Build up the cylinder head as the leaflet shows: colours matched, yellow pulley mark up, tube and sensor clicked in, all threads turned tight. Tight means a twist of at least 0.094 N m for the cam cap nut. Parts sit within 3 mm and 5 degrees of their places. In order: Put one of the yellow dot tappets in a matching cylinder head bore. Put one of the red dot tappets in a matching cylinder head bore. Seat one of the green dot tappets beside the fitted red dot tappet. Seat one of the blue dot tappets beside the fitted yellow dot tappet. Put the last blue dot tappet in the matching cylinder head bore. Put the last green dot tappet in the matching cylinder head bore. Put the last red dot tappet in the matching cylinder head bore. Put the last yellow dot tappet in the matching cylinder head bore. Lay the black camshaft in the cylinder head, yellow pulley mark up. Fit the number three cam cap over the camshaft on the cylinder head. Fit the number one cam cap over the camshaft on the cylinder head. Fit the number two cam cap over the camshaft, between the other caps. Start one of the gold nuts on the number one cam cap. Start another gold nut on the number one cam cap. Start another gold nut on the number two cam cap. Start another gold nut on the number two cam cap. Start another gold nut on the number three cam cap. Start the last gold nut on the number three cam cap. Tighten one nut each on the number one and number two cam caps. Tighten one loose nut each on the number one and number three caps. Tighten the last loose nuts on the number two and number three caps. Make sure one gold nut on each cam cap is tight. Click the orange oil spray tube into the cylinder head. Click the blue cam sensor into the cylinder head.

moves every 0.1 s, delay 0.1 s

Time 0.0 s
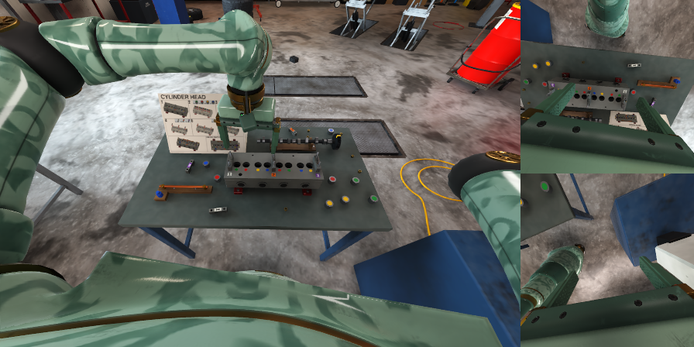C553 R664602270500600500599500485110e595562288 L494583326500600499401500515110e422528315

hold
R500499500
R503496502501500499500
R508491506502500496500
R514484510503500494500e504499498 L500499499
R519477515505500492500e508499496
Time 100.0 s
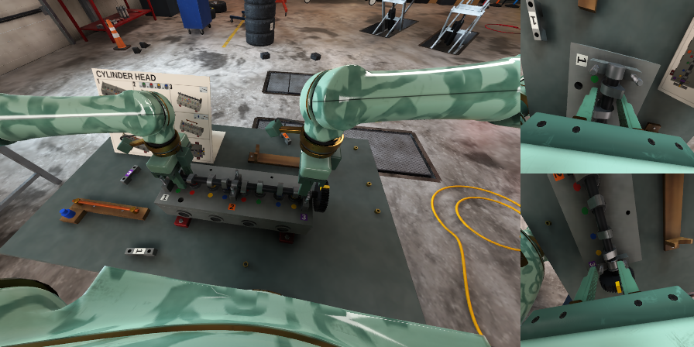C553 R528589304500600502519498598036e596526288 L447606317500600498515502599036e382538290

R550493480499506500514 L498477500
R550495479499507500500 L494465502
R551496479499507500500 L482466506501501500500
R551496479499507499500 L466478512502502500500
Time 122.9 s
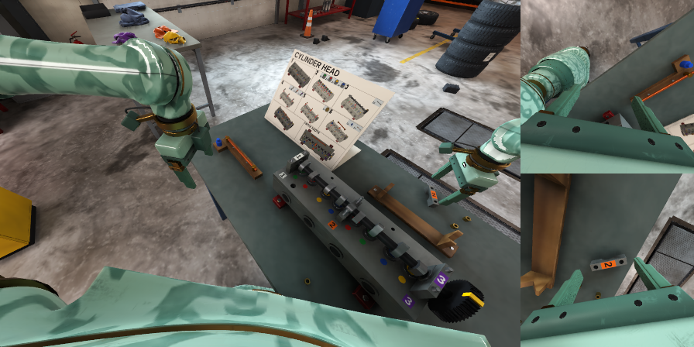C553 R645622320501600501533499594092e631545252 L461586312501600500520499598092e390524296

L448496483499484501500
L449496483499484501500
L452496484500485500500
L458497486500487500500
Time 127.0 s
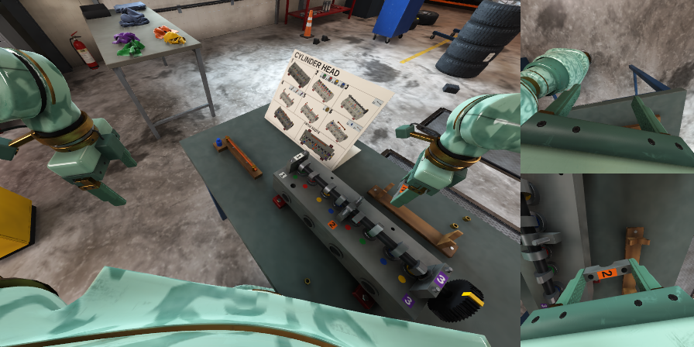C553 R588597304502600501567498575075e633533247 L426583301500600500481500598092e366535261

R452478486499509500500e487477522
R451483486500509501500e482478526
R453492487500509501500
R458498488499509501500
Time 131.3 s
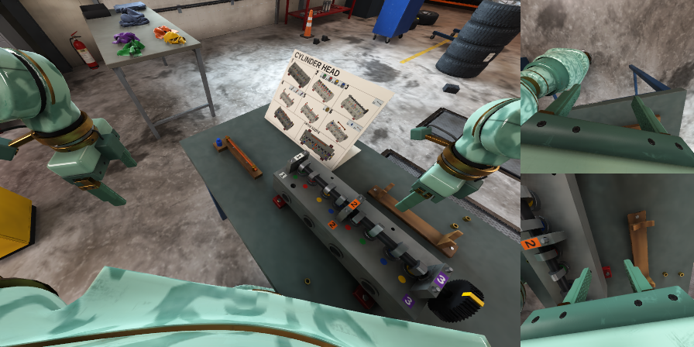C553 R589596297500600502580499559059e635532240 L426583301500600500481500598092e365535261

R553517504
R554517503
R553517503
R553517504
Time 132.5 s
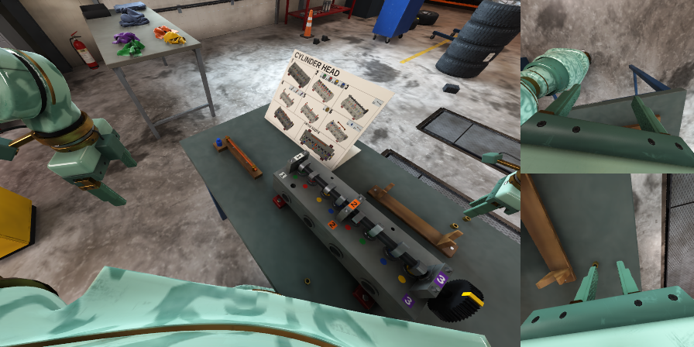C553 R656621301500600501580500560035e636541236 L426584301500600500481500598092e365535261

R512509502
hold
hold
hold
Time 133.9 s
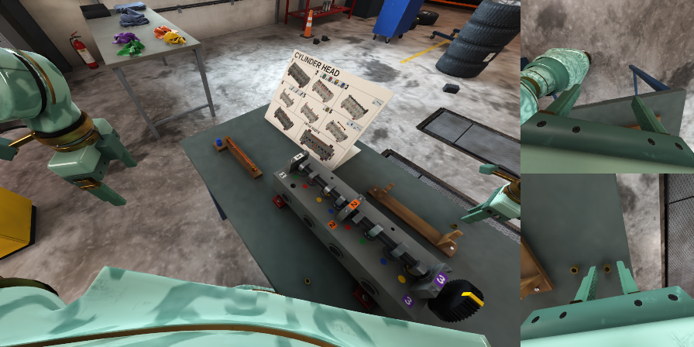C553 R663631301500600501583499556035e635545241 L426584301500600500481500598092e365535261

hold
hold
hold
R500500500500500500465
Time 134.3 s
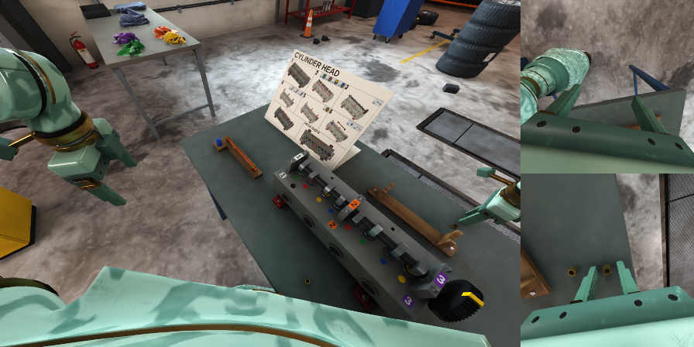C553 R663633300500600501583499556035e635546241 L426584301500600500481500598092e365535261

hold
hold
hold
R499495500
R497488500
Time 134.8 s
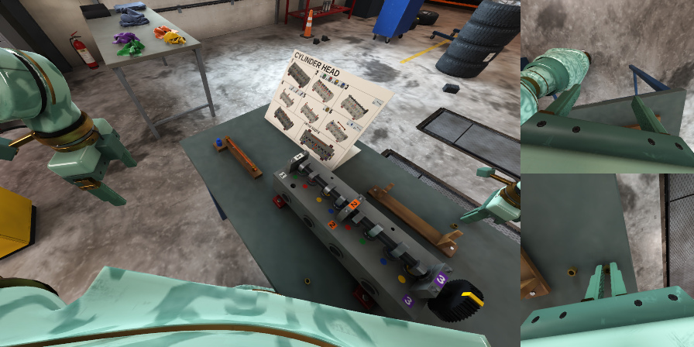C553 R663633300500600501583499556012e635546242 L426584301500600500481500598092e365535261

R487482502500497500500
R471478505500493500500
R457479508500490500500
R450481510500489500500e502490496
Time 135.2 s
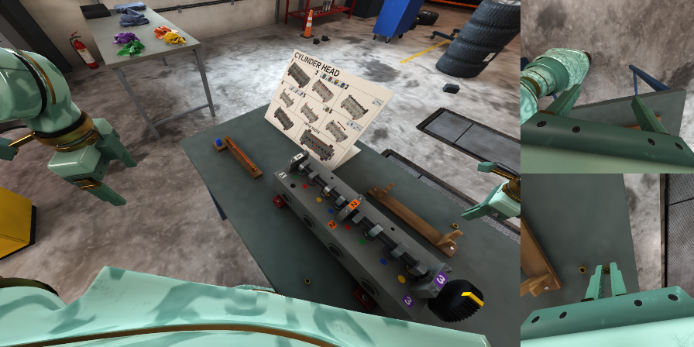C553 R658627301501600502581499559012e636543238 L426584301500600500481500598092e365535261

R448483510499488500500e500490502
R448483510499488501500
R448484511500489501500
R447485510500488501500
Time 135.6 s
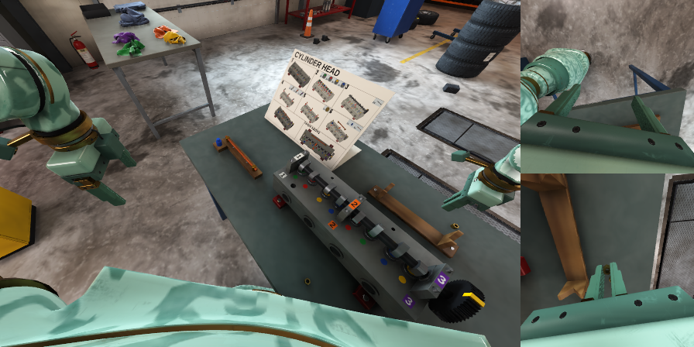C553 R637619306501600502570498572012e636539237 L426583301500600500481500598092e365535261

R448484511499488500500
R448483511499488500500
R448484510500489500500
R448484510500488501500e490490526
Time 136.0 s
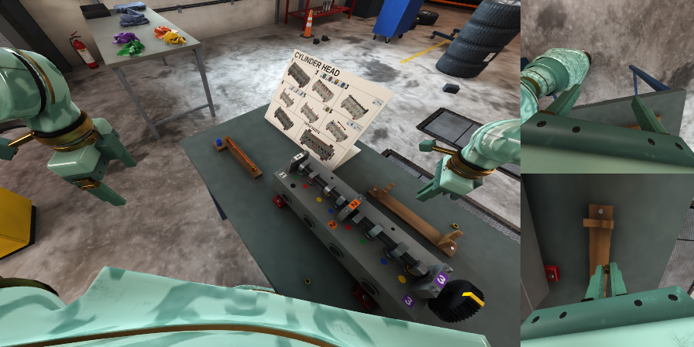C553 R615613310501600501557498582012e634537243 L426583301500600500481500598092e365535261

R449483510500488501500e488489528
R449484510500489500500e486489529
R449484511500489500500e483489531
R449484511500488500500e481488531
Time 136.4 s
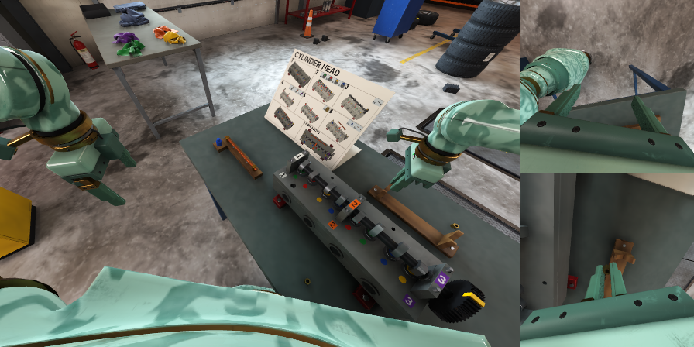C553 R593606315501600502542498591012e630533254 L426583300500600500481500598092e365535261

R449484510500488501500
R448484510500489501500
R449483511500489500500
R449483511500488500500
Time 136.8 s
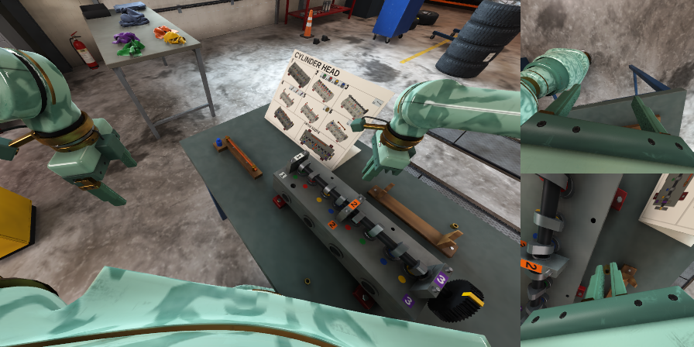C553 R572599320500600502526498596012e620529268 L426584301500600500481500598092e366535261

R448484511500488500500
R448486510500489501500
R448487510500489501500
R448489511500488500500
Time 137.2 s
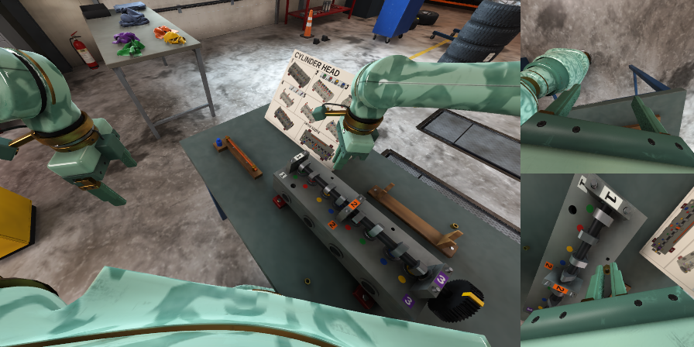C553 R550593324501600501510499599012e606524281 L426583301500600500481500598092e366535261

R449492511500488500500
R453495510501489500500
R463500507501492501500
R478506504501495501500
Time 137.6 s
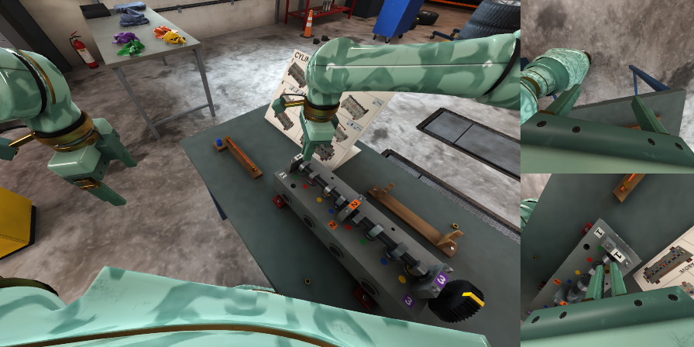C553 R529589329501600501493499600012e589523291 L426584301500600500481500598092e366535261

R492507502
R499504501
hold
hold
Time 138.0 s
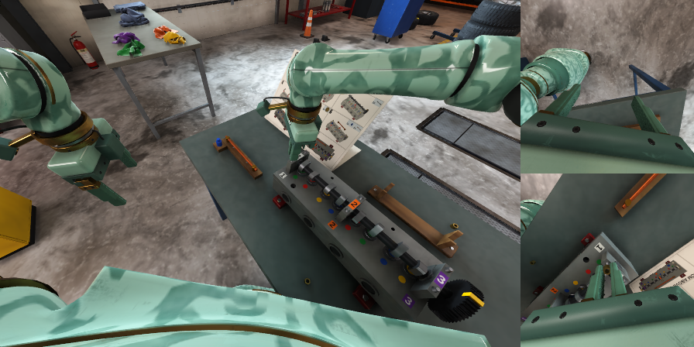C553 R523592330500600502489498599012e584525293 L426583301500600500481500598092e365535261

hold
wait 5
R501503500
R501507500
R501508500
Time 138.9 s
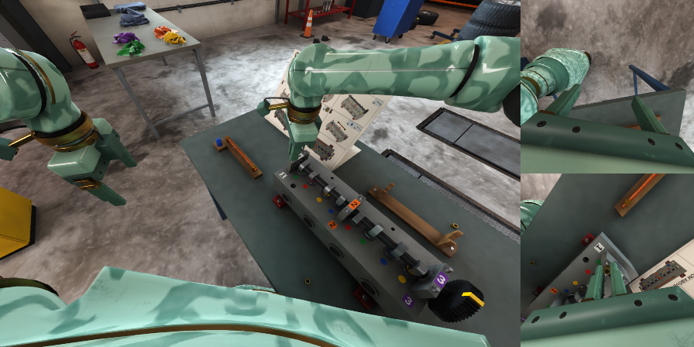C553 R523592330500600502489498599012e584526293 L426584301500600500481500598092e366535261

R501507500
R500504500e499499500
R500502500500504500500
R500502500500523500500
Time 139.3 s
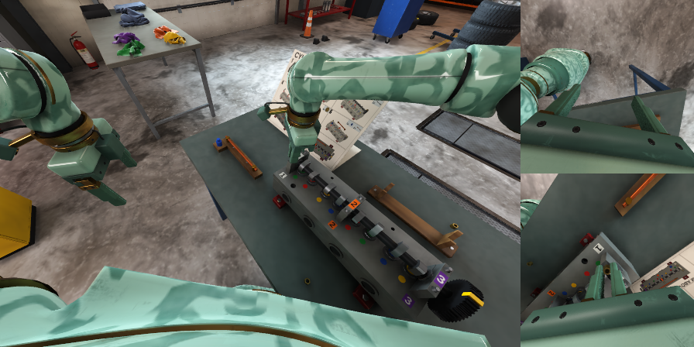C553 R523595331500600502489498599012e584527293 L426584301500600500481500598092e366535261

R500502500500544500500
R500502500500556500500
R500502500500559500500
R501502501500559500500
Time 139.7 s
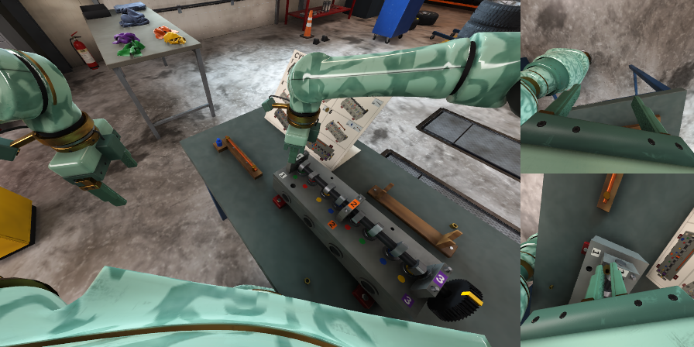C553 R523595331500600502539499592012e582522293 L426584301500600500481500598092e366535261

R501502501500559499500
R501502501500558499500e486479497
R501502501501559500500
R501502501501559500500e491488498
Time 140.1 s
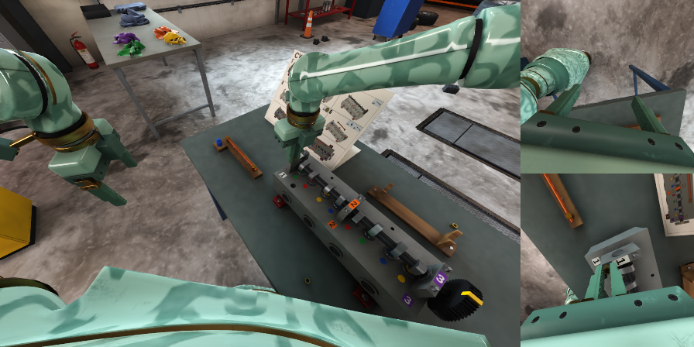C553 R523595331500600501594499533012e578514292 L426584301500600500481500598092e366535261

R501502501501555499500e497498500
R501502501501535499500
R501502501500514500500
hold
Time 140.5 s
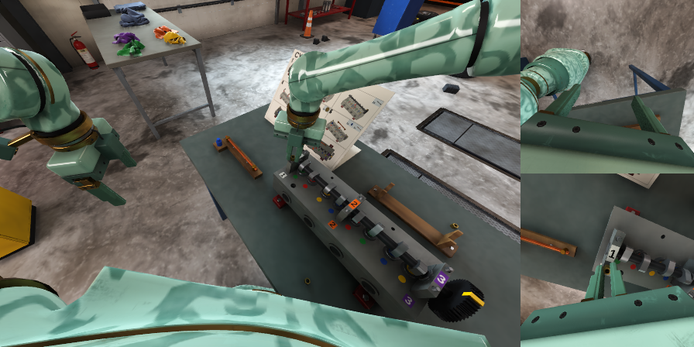C553 R523595330501600501593500464012e576511291 L426583301500600500481500598092e366535261

hold
R501499501
R501496501
hold
hold
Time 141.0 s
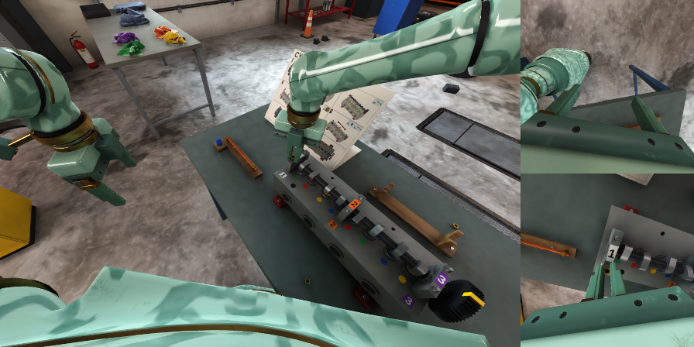C553 R523594330500600501592500461012e577511291 L426583301500600500481500598092e366535261

hold
R501496501501500500514
hold
hold
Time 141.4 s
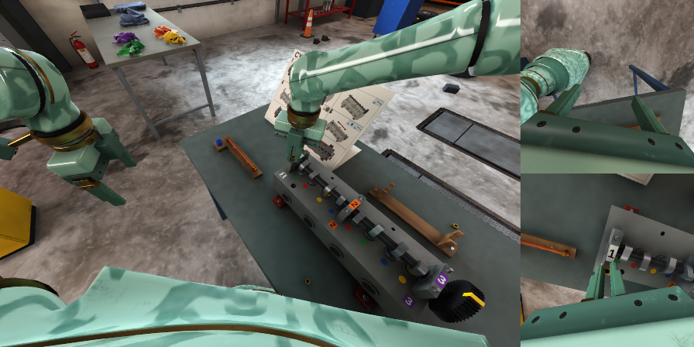C553 R524594330500600501592500461025e577511291 L426583301500600500481500598092e366535261

R500499499
R501496499
R503489498
R514485496500497500500
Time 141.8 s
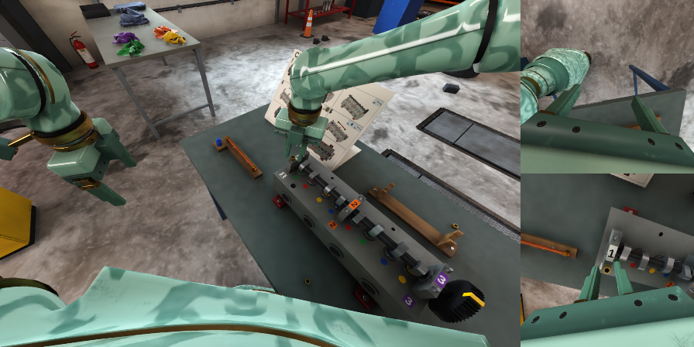C553 R524592330500600501592500461026e577510290 L426583301500600500481500598092e366535261

R531488491500493500500
R545495487500489500500
R551503486499488500500
R553509486499487499508
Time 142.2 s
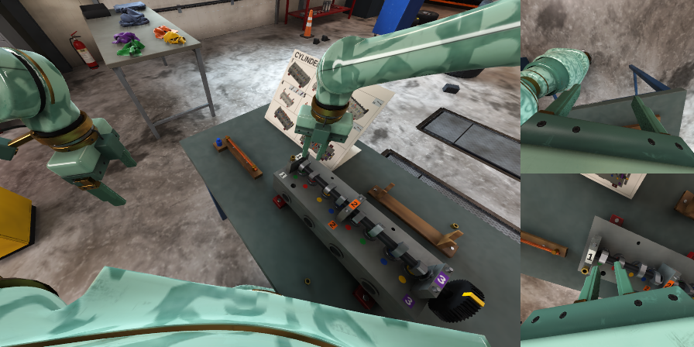C553 R538589327500600502596501472026e588507286 L426583301500600500481500598092e365535261

R551512486500488499500
R551512485500488500500
R552512485499488500500
R552513485499488500500
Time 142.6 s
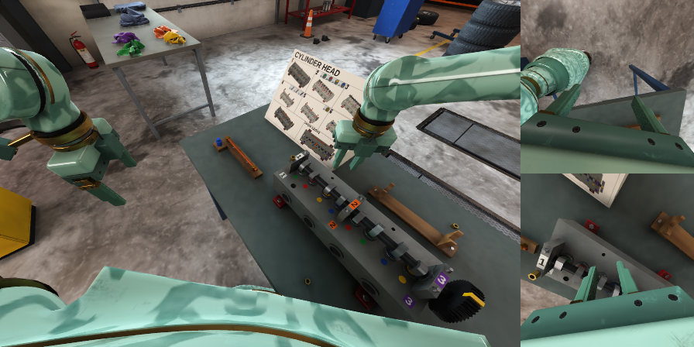C553 R559594321500600502599500490034e607512276 L426583301500600500481500598092e366535261

R551513486500488499500
R551512486500488499500
R550512486500488500500e530523466
R551513486500488500500e528526464
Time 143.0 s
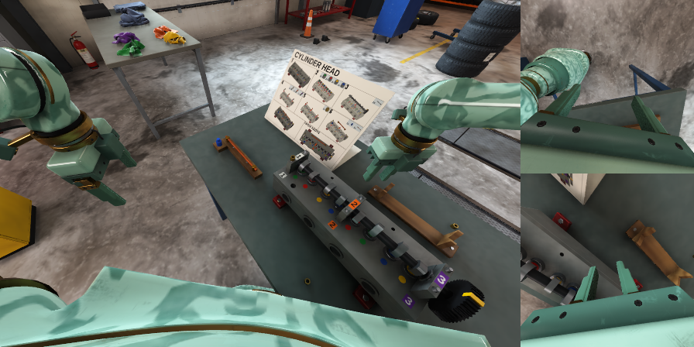C553 R581599315500600502600500507034e622520263 L426583301500600500481500598092e366535261

R551513486500488500500
R552512486500488499500
R551511487500488499500
R550512486500488500500
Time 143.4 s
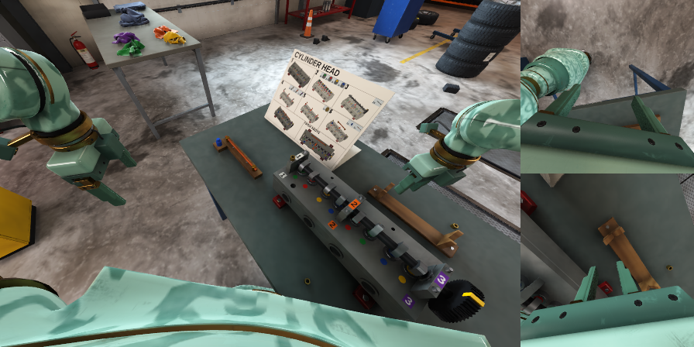C553 R602604309500600502597499524034e632529248 L426583301500600500481500598092e365535261

R551513486500488500500
R552512486500488499500
R551512487500488499500
R550514487500487499500
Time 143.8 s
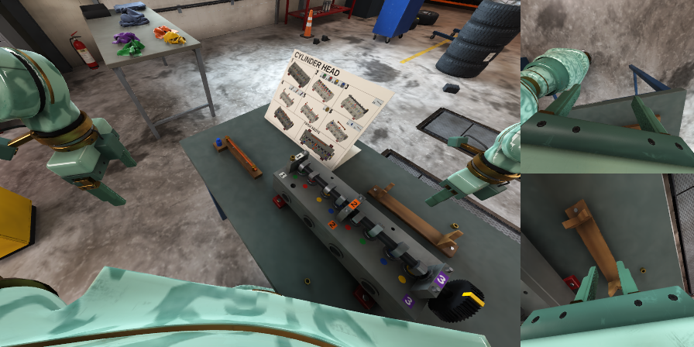C553 R624610303500600501591499541034e636535236 L426583301500600500481500598092e365535261

R549517487500487500500
R544521488500489500500
R539527490501491499500e500505499
R528526493501494499500e500503505
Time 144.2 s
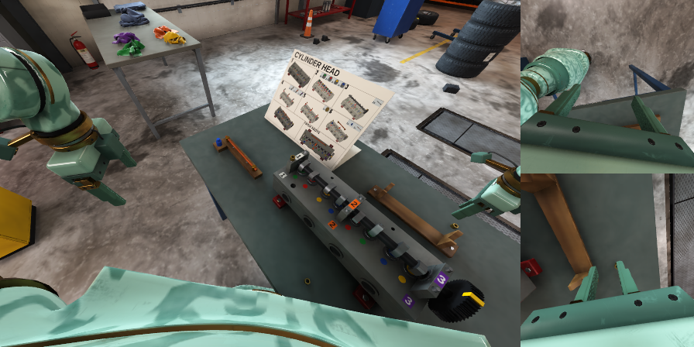C553 R643618298500600501583500556034e637539230 L426583301500600500481500598092e365535261

R516519496500496499500
R507511499
R502504500
hold
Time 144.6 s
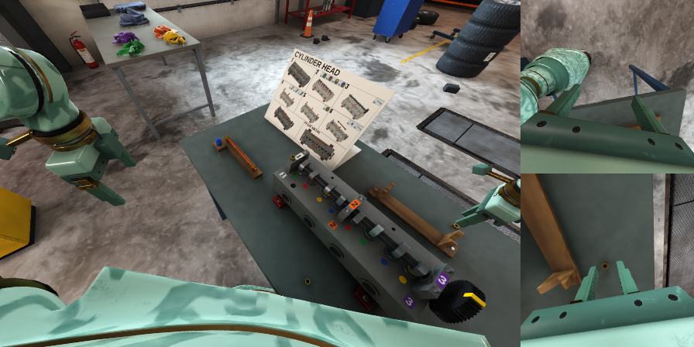C553 R650625296500600501580499560034e637539231 L426583300500600500481500598092e365535260

hold
hold
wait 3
R500502499500504500500
R500504498500509500500
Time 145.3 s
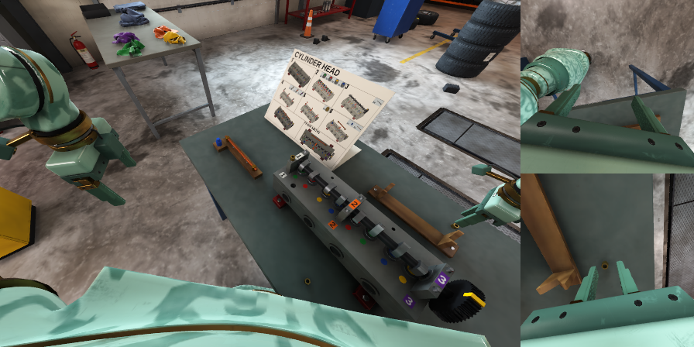C553 R650625296501600501580499560034e637539232 L426583300500600500481500598092e365535261

R500509497500517500500
R499512496501524500500
R499513496501526500500
R499512496500524500500
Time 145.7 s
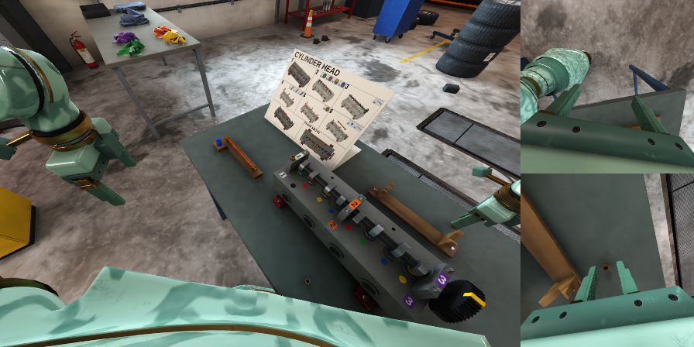C553 R650628296501600501592499540034e637540232 L426583300500600500481500598092e365535261

R499509498500517500500
R500505499500511500500
R500502498
R500500499500501500466
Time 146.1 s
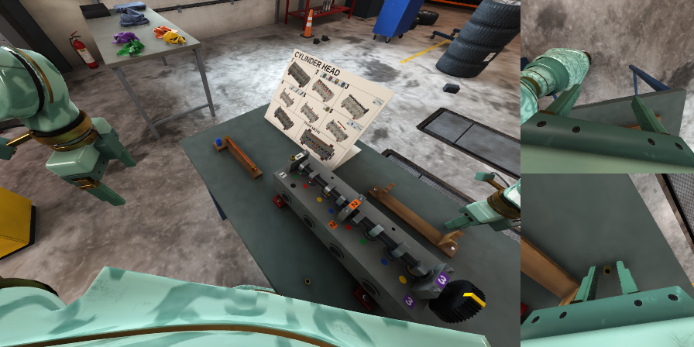C553 R649632295501600501599499515034e637541233 L426583300500600500481500598092e365535261

hold
hold
hold
R500499499
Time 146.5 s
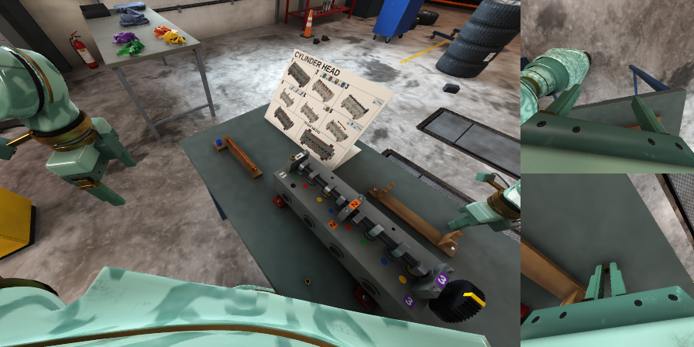C553 R649632294501600501599499514012e637541233 L426583300500600500481500598092e365535261

R499492500
R497483500
R493469502500498500500
R486458505500494501500
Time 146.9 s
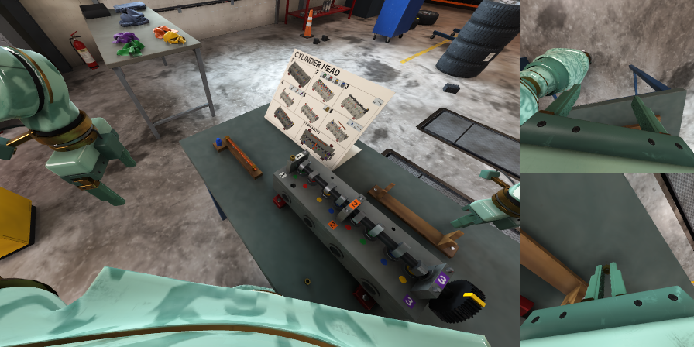C553 R649629294501600502599499514012e637541231 L426583300500600500481500598092e365535261

R474460509500490501500
R464469513499486500500
R456478517499483500500
R451484518500481500500
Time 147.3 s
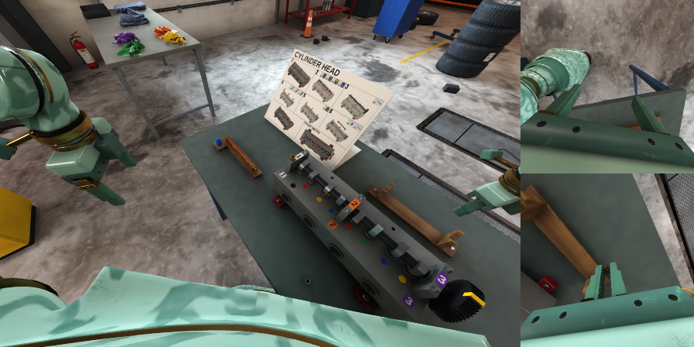C553 R637613299501600502595499530012e638538228 L426583300500600500481500598092e365535261

R450487518500481500500
R451488518500481500500
R450487519500480501500
R451488518500481501500
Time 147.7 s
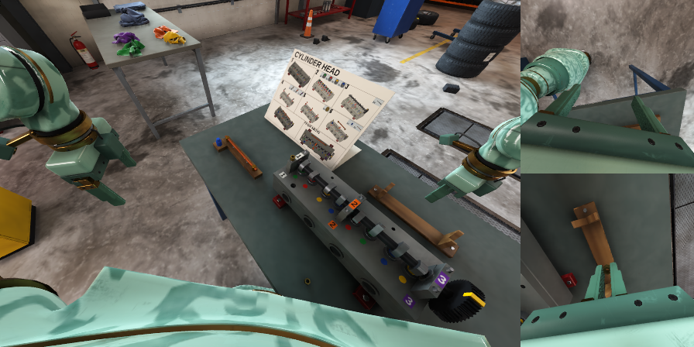C553 R616607307501600502584498555012e636535237 L426583300500600500481500598092e365535261

R451488518500481500500
R451488518500481500500
R450487518500481500500
R450487519500481500500e479487537
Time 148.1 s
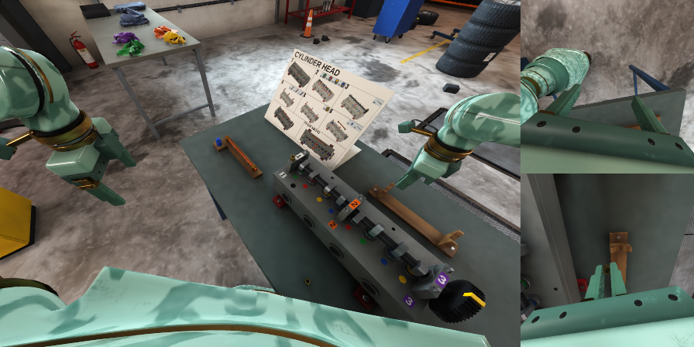C553 R596602315501600502565498576012e631532251 L426583300500600500481500598092e365535261

R451487519500481500500
R451487518500481501500
R451488518500481501500
R451488518500481500500
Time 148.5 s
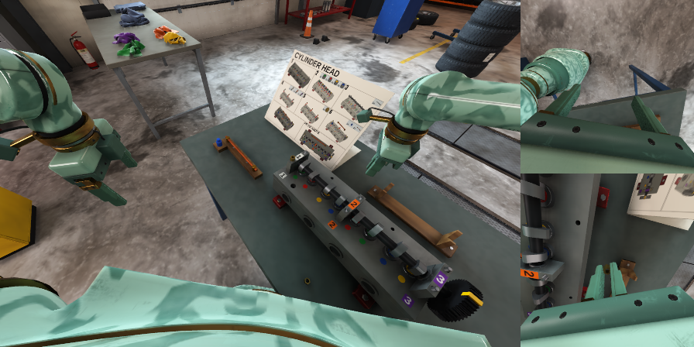C553 R575598323501600501542499591012e622528267 L426584301500600500481500598092e366535261

R452487518500481500500
R451487518501481500500
R451487519501482501500
R451488519500481500500
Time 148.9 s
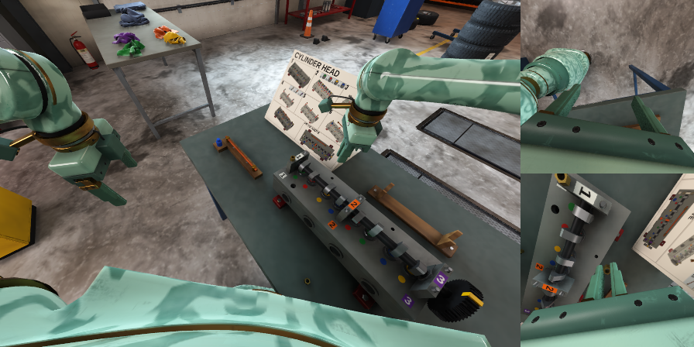C553 R554593331501600502515498599012e608526280 L426584301500600500481500598092e366535261

R454491517500482500500
R459495514501484500500
R473501510501490501500
R487507505501495501500
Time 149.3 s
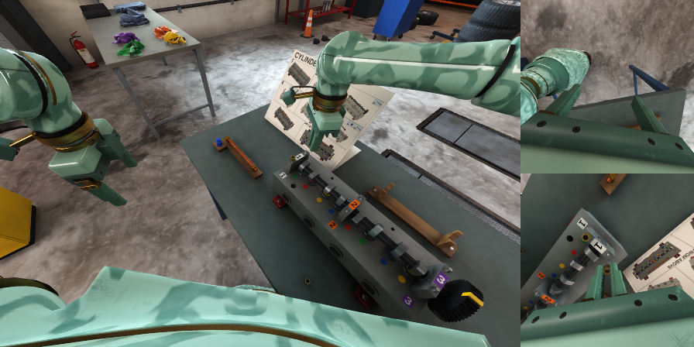C553 R536590337501600501491499600012e592526290 L426584301500600500481500598092e366535261

hold
R500502500
hold
hold
hold
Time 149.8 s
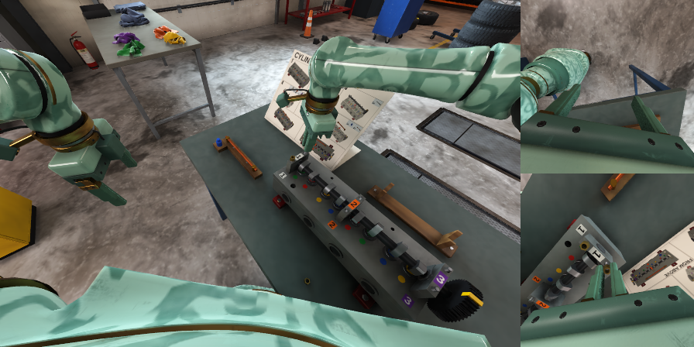C553 R534592338500600502488498599012e589528292 L426584301500600500481500598092e366535261

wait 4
R500503499
R500507499499500499500
R500508499
R500507500
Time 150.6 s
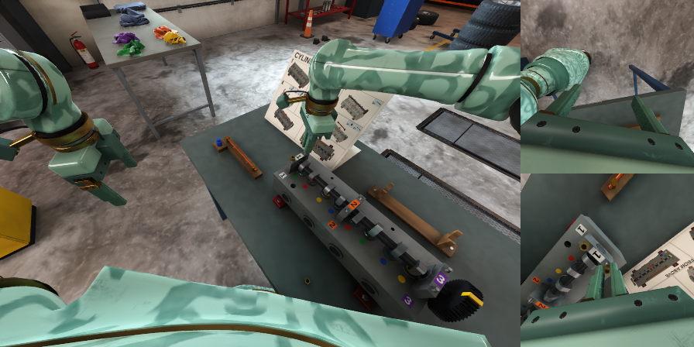C553 R534593338501600502488499599012e589529292 L426584301500600500481500598092e365535261

R500504500
R500502500500504500500
R500502500500523500500
R500502500501544500500e497485499
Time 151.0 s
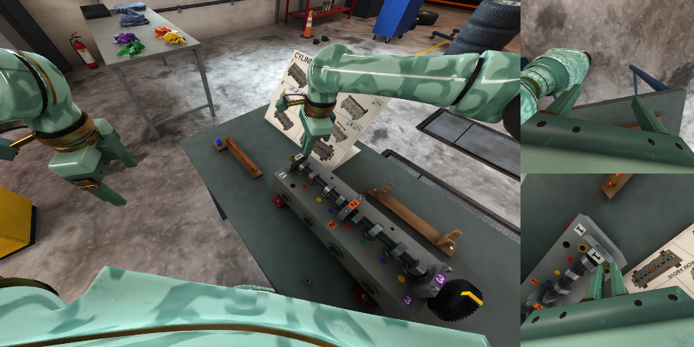C553 R534595339501600501490499600012e588530292 L426584301500600500481500598092e366535261

R500502500501556500500
R500502500500558500500
R501502500500559500500
R501502500501559500500
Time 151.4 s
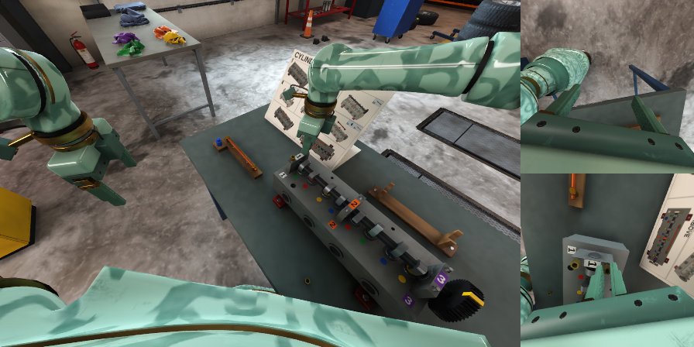C553 R534594338501600501548498588012e587523292 L426583301500600500481500598092e366535261

R501502501501558500500
R501502501501559500500e490482498
R501502501500559500500e493487498
R501502501500555500500e495494500
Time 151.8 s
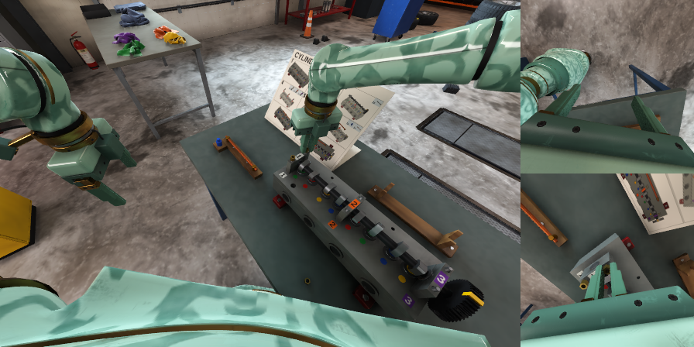C553 R534594338500600501599499513012e583516291 L426583301500600500481500598092e366535261

R501502501501535500500
R501502501501514499500
R501502501500503499500
hold
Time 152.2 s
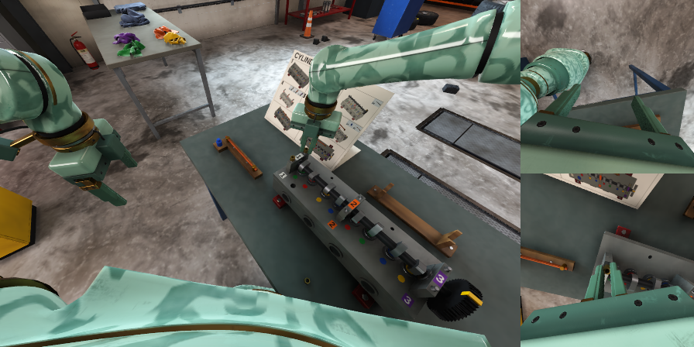C553 R534595339501600501592500462012e582514291 L426584301500600500481500598092e366535261

hold
R501499501
R501496500
hold
hold
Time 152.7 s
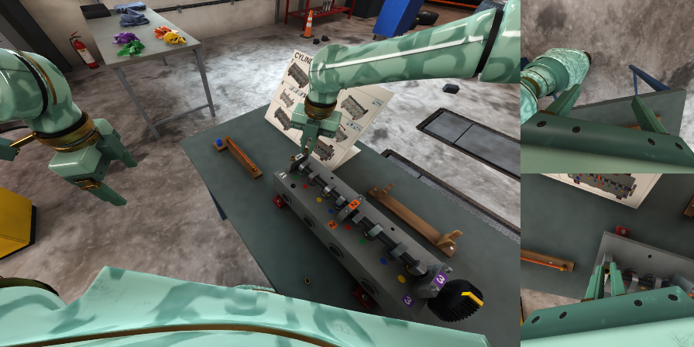C553 R534595338501600501592500461012e582514290 L426584301500600500481500598092e366535261

hold
R501495501500500500514
hold
hold
R500500499
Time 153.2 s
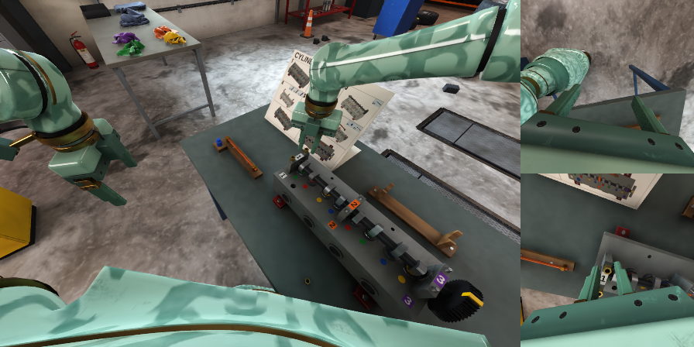C553 R535594339501600501592500461026e582514290 L426584301500600500481500598092e366535261

R501496499
R503489497
R514485492501498500500
R531489484500494500500
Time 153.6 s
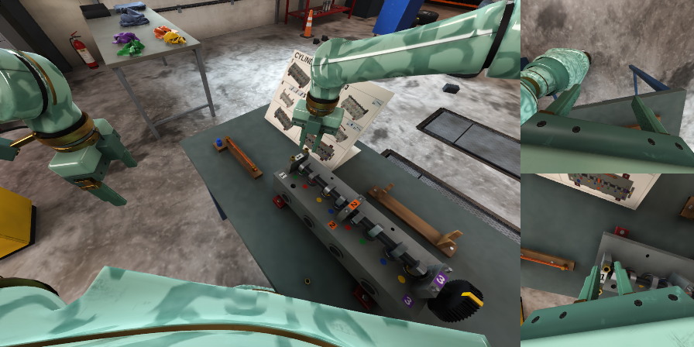C553 R535592338501600501592500461026e583513290 L426584301500600500481500598092e366535261

R544497478500491500500
R549505475499490500500
R549509474499490500508
R548511475499491500500
